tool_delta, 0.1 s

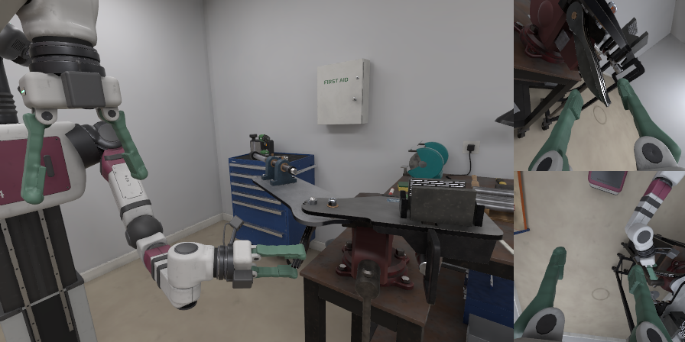R -208 68 307, 0 100 0, 65 0 76, 100. L 55 294 460, 98 13 12, 17 -87 -46, 58. Camera 1374, -1 22 98, 100 6 0

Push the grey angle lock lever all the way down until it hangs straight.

R501500500 L501500516500499501460
